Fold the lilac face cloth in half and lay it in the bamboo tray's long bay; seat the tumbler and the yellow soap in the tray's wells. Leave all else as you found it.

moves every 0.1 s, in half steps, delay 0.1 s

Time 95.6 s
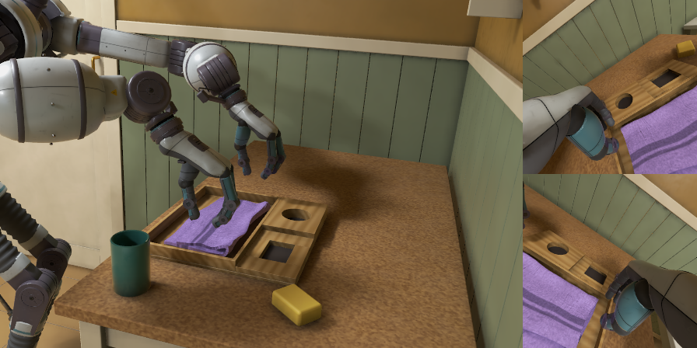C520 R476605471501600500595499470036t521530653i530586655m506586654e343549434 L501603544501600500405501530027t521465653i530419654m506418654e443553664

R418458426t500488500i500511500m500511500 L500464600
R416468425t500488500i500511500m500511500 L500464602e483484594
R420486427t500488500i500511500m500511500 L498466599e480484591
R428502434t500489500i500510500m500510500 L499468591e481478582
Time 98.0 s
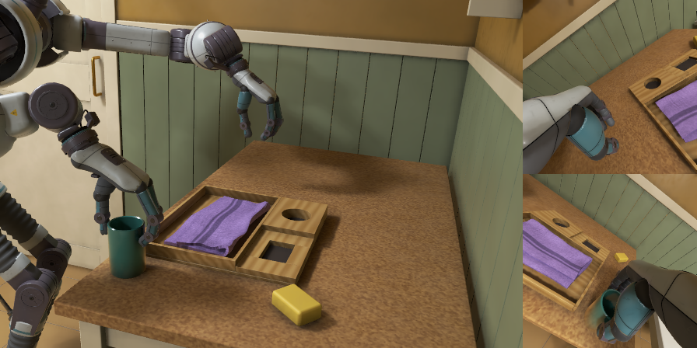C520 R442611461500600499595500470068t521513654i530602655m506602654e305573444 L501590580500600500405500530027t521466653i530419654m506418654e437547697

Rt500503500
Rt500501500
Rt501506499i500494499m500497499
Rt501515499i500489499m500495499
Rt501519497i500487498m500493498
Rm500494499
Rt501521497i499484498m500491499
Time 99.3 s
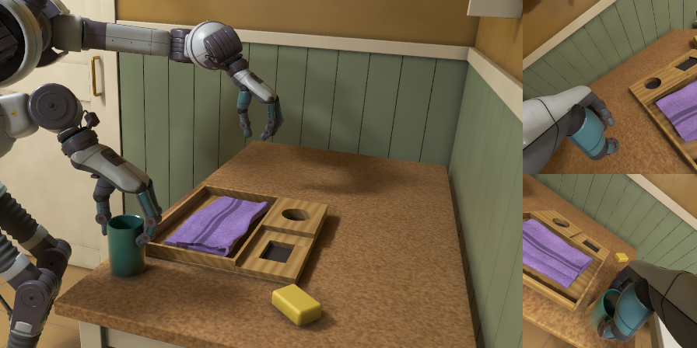C520 R442610461500600499595500470059t521517653i530597655m505597654e304573444 L501590580500600500405500530027t521466653i530419654m506418654e437547697

R515424512
R542430530
R572452549
R590478562e606434464
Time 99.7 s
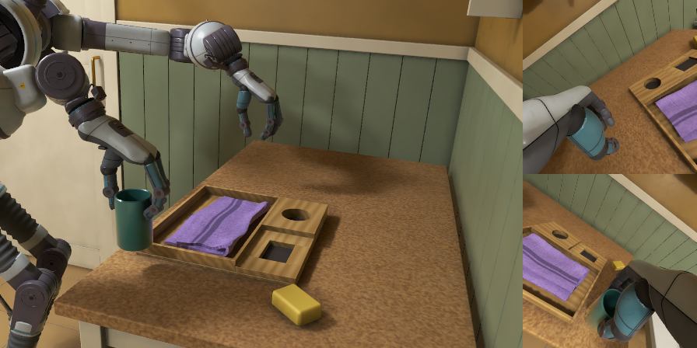C520 R447597465500600499595499470059t521517653i530597655m505597654e311570442 L501590580500600500405500530027t521466653i530419654m506418654e437547697

R595492566e613420468
R597500567
R595502566503500499500
R597500567
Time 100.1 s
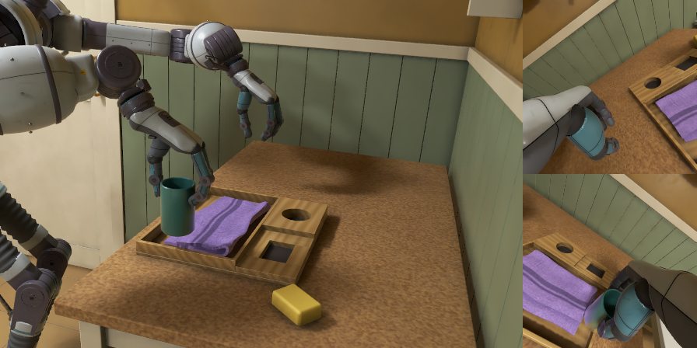C520 R466596478499600499595500470059t521517653i530597655m505597654e334555435 L501591580500600500405500530027t521466653i530419654m506418654e437547697

R595502568
R597502569
R597500567500498500500
R597500567
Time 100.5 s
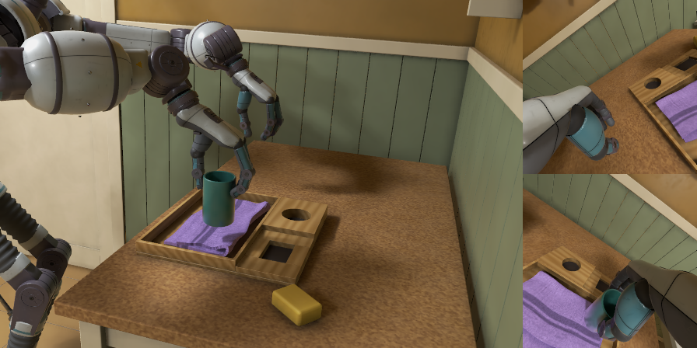C520 R486596491500600499595500470059t521517653i530597655m505597654e359537436 L501590580500600500405500530027t521466653i530419654m506418654e437547697

R595502566e617424542
R595502566
R595502568503500499500
R595502566
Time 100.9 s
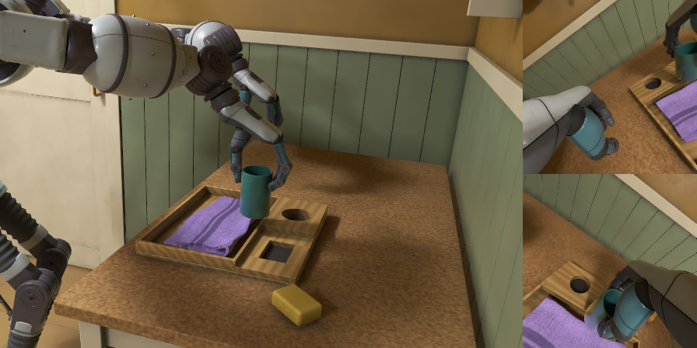C520 R503596502499600499596501470059t521517653i530597655m505597654e384520444 L501590580500600500405500530027t521466653i530419654m506418654e437547697

R592502563
R579510554
R561518543e564496546
R541522527e542508530
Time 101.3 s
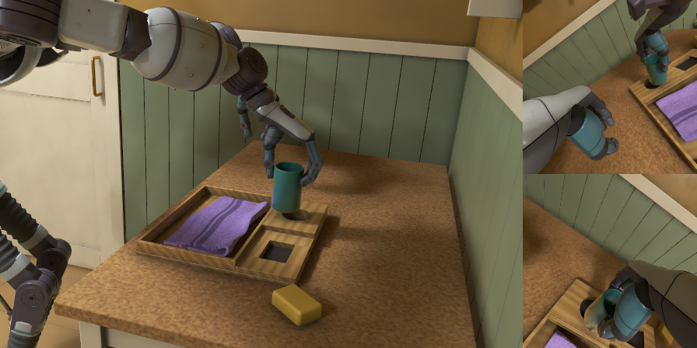C520 R521597515499600500595501470059t521517653i530597655m505597654e404511457 L501590580500600500405500530027t521466653i530419654m506418654e437547697

R526520516e527504520
R513508507e510500508
hold
hold
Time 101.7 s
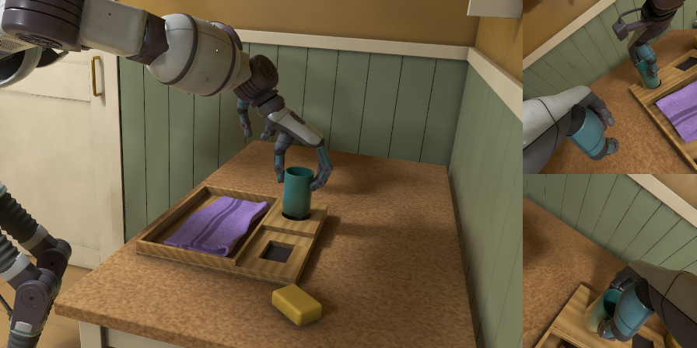C520 R527601519500600500596500470059t521517653i530597655m505597654e411512463 L501590580500600500405500530027t521466653i530419654m506418654e437547697

R501498498
hold
hold
hold
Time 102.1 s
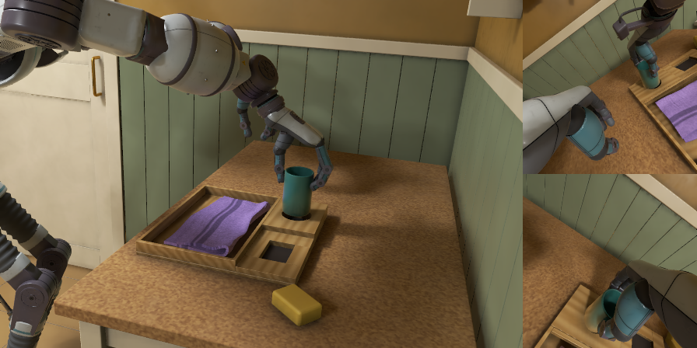C520 R527601519500600500596500470059t521517653i530597655m505597654e411512462 L501590580500600500405500530027t521466653i530419654m506418654e437547697

hold
R499500497
R502502494
R503504491
R503502491t500522497m501492498
R503504492
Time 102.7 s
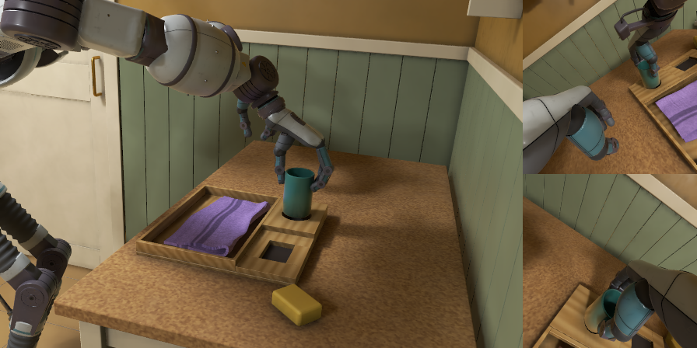C520 R528601518500600500596500470059t521517653i530597655m505597654e411513462 L501590580500600500405500530027t521466653i530419654m506418654e437547697

R501506496
R500510500
R499510502
R500510500
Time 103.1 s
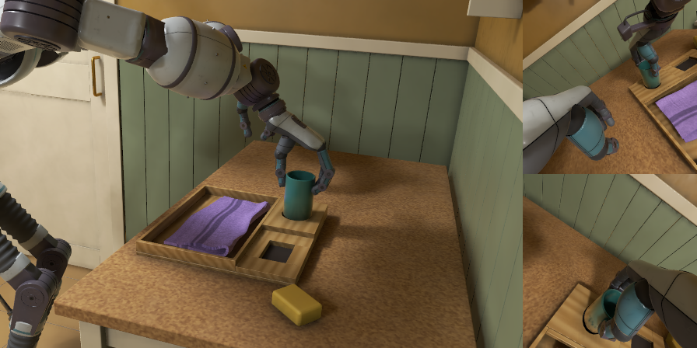C520 R528603517500600500595500470059t521517653i530597655m506597654e411513462 L501590580500600500405500530027t521466653i530419654m506418654e437547697

R500510500
R500510500
R500508500
R500508500
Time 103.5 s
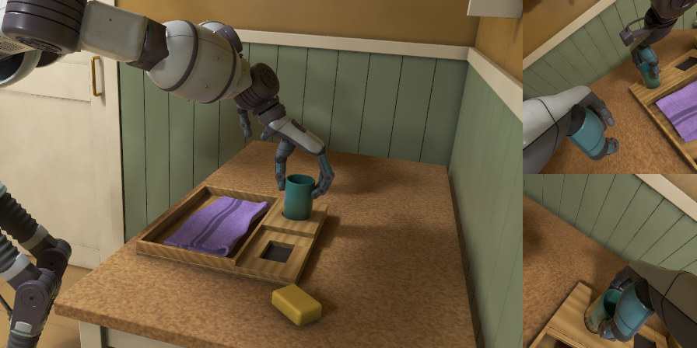C520 R528605517500600500596500470059t521517653i530597655m506597654e412514463 L501590580500600500405500530027t521466653i530419654m506418654e437547697

R498508499
R498510499
R500510500
R500510500
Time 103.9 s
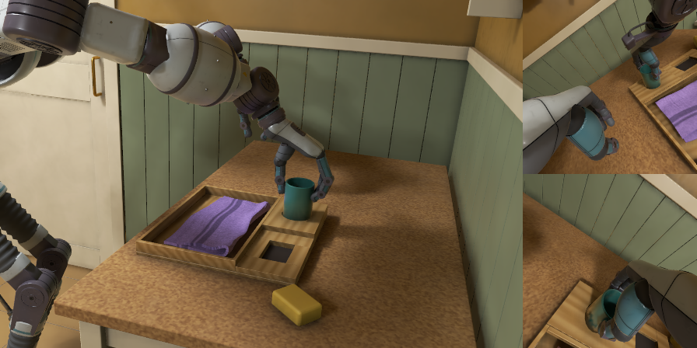C520 R528607517500600500596500470059t521517653i530597655m506597654e412514463 L501590580500600500405500530027t521466653i530419654m506418654e437547697

R499510502
R499510502
R500498500
hold
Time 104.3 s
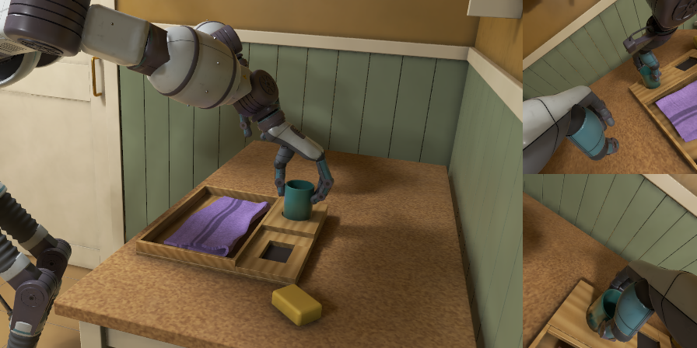C520 R528608517501600500595499470059t520517653i530597655m506596654e413515463 L501590580500600500405500530027t521466653i530419654m506418654e437547697

hold
R500500500
hold
hold
Rt502522497
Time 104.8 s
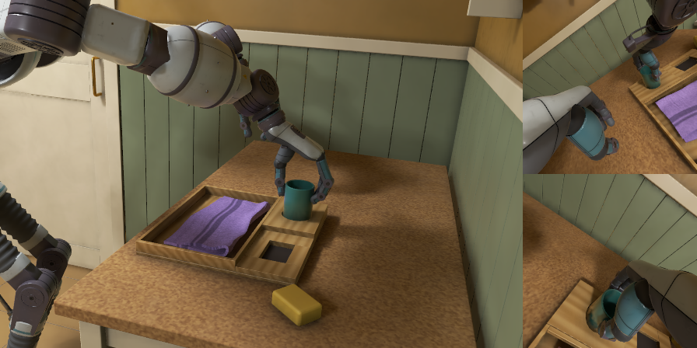C520 R528608517500600500596500470059t520517653i530597655m506596654e412515463 L501590580500600500405500530027t521466653i530419654m506418654e437547697

R500492500
R500484500
R500474500
R500470500
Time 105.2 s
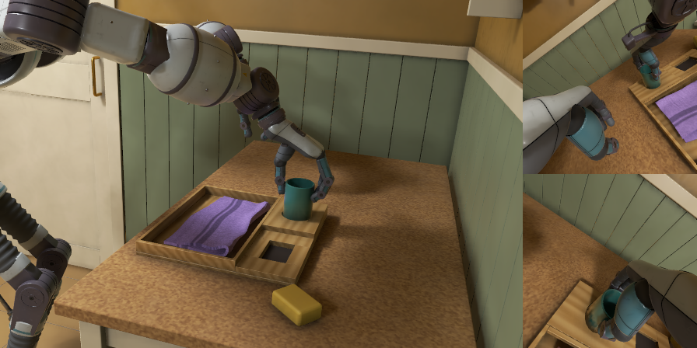C520 R528607517500600500596500470059t521517653i530597655m506596654e412514463 L501590580500600500405500530027t521466653i530419654m506418654e437547697

R500472500
R498478499
hold
R500494500
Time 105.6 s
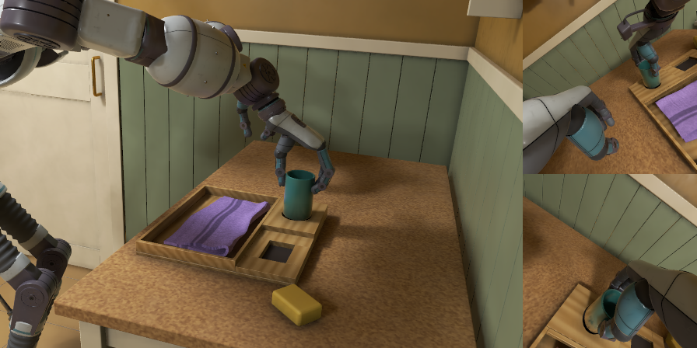C520 R528602517500600500595500470059t521517653i530597655m506596654e411512462 L501590580500600500405500530027t521466653i530419654m506418654e437547697

hold
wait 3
R501498503
R501502504
R499506504
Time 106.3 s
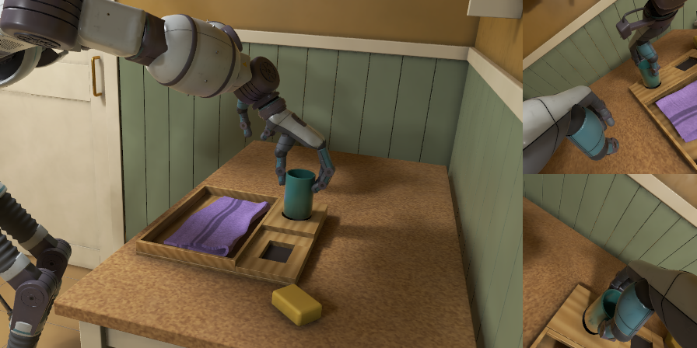C520 R528601517500600500595500470059t521517653i530597655m506596654e411512462 L501590580500600500405500530027t521466653i530419654m506418654e437547697

R499510502
R500510500
R500510500
R498510499
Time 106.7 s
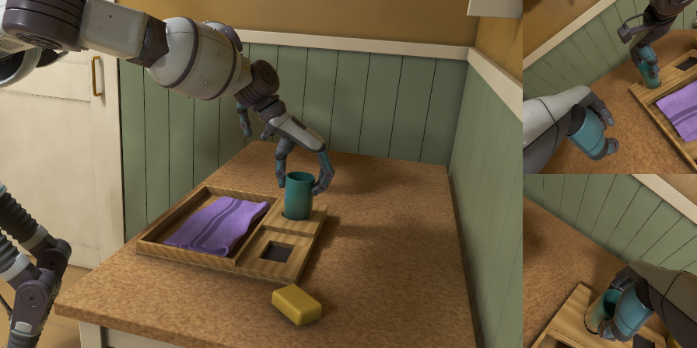C520 R528603517500600500596500470059t521517653i530597655m506596654e412512463 L501590580500600500405500530027t521466653i530419654m506418654e437547697

R498510499
R500512500
R500512500
R500510500
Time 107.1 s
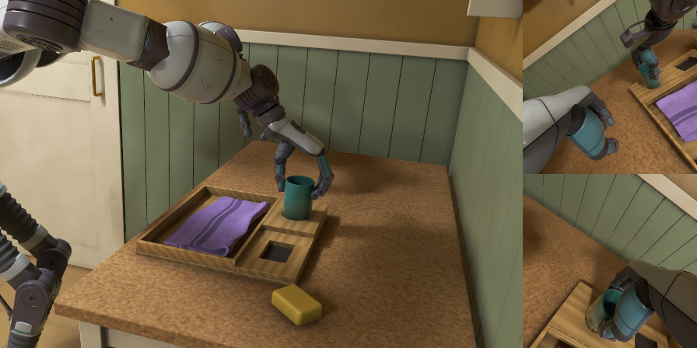C520 R528606517500600500595500470059t521517653i530597655m506596654e412513463 L501590580500600500405500530027t521466653i530419654m506418654e437547697

R500508500
R500510500
R499510502
R499510502t503522497
